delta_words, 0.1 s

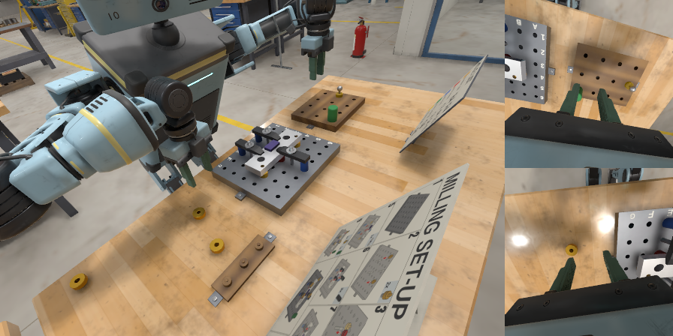R -193 402 462, 1 100 0, 55 -1 83, 52. L 162 340 824, -1 100 1, 66 0 75, 34. Base. Camera 508, -10 65 75, 99 15 0

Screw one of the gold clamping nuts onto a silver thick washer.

R left 16 down 25 near 33 ccw 2 L right 0 tipaway 0
